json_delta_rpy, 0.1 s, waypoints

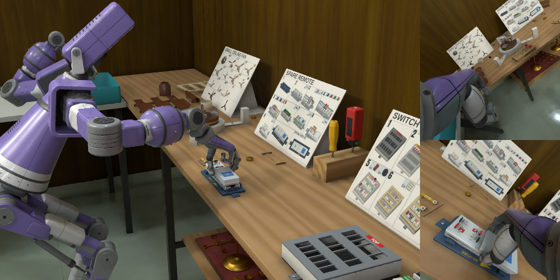R 504 -408 46, 2 -1 -100, 100 -1 2, 49, tips 16 13 124, 24 77 125, 6 77 125, -10 43 56. L 199 440 202, 0 0 -100, -100 9 0, 8, tips 18 -30 106, 18 -64 108, 6 -43 74, -10 -41 66. Base. Camera -70 -1825 696, 33 88 -34, 93 -36 -3

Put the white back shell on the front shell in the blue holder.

{"right": {"position": {"x": -0.1, "y": 0.1, "z": -6.6}, "rotation": {"roll": 0.4, "pitch": 0.2, "yaw": -0.3}, "grip": 0.36, "thumb": {"thumb_x": 0.4, "thumb_y": 18.2, "thumb_z": -2.3}, "index": {"index_x": -0.8, "index_y": -9.2, "index_z": -1.2}, "middle": {"middle_x": 0.4, "middle_y": -9.0, "middle_z": -2.1}, "ring": {"ring_x": 0.0, "ring_y": -0.8, "ring_z": 0.0}}, "left": {"position": {"x": 0.1, "y": -0.1, "z": 0.0}, "grip": 0.09, "thumb": {"thumb_x": -0.1, "thumb_y": 0.2, "thumb_z": 0.1}, "index": {"index_x": -0.1, "index_y": 0.2, "index_z": 0.0}, "middle": {"middle_x": 0.0, "middle_y": -0.1, "middle_z": 0.2}, "ring": {"ring_x": 0.0, "ring_y": 0.1, "ring_z": -0.4}}, "base": {"forward": 0.5, "left": 0.4, "turn_left": 0.0}}
